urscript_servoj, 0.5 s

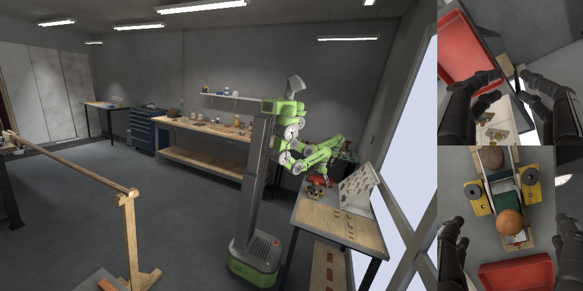R joints -54 -1 46 67 122 145 8, 339 158 71, 0 0 -100, -98 21 0, 126, tips 18 -74 147, 18 74 147, -18 74 146, -18 -74 146. L joints 38 -3 58 63 108 161 -49, 424 470 127, 0 0 -100, 49 87 0, 26, tips 18 21 146, 18 -21 147, -18 -21 147, -18 21 147. Torso joints 807. Base. Camera 278 -1432 766, -44 84 -32, 87 49 8
servoj([-0.9395, -0.0227, 0.8001, 1.1685, 2.1344, 2.5341, 0.1454]) # right
rq_move(0) # right
set_thumb([0.018, -0.074, 0.147]) # right
set_index([0.018, 0.074, 0.147]) # right
set_middle([-0.018, 0.074, 0.146]) # right
set_ring([-0.018, -0.074, 0.146]) # right
servoj([0.6689, -0.0538, 1.0079, 1.0934, 1.8885, 2.8169, -0.8590]) # left
rq_move(203) # left
set_thumb([0.018, 0.021, 0.146]) # left
set_index([0.018, -0.021, 0.147]) # left
set_middle([-0.018, -0.021, 0.147]) # left
set_ring([-0.018, 0.021, 0.147]) # left
set_torso([0.807])
set_base([0.000, 0.000, 0.0000])

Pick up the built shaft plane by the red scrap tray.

servoj([-0.9280, -0.0707, 0.8349, 1.1842, 2.1309, 2.5320, 0.0521]) # right
rq_move(1) # right
set_index([0.018, 0.074, 0.146]) # right
servoj([0.7114, -0.2430, 0.9842, 1.3125, 1.8764, 2.8315, -0.7197]) # left
